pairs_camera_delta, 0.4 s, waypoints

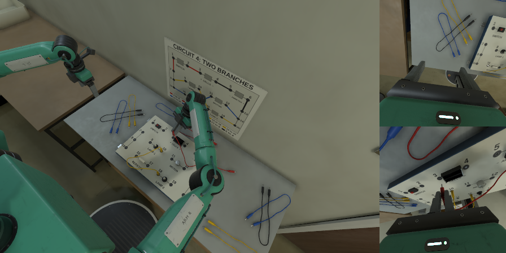R -77 25 932, -51 70 50, 57 71 -42, 10. L -465 -173 834, -6 53 84, 79 54 -28, 90. Base. Camera 898, 6 -53 -84

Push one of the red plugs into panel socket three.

R: position x=+2 y=+3 z=+15 rotation rx=-1.0 ry=-1.3 rz=+0.8 grip=-10 | L: position x=+0 y=+0 z=+0 rotation rx=+0.1 ry=+0.1 rz=+0.0 | base forward=+0 left=+0 turn_left=+0.0
